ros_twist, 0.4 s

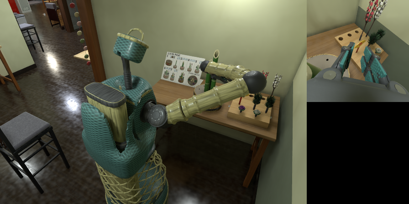R 746 -364 243, 59 -57 -58, -70 -72 0, 30. Base. Camera -629 -738 1020, 62 51 -59, 61 -79 -3

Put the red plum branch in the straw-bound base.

twist: {linear: {x: 0.176, y: -0.193, z: -0.051}, angular: {x: -0.01, y: -0.02, z: -0.19}}
gripper: {position: 0.030}
cmd_vel: {linear: {x: 0.000, y: 0.000}, angular: {z: 0.000}}
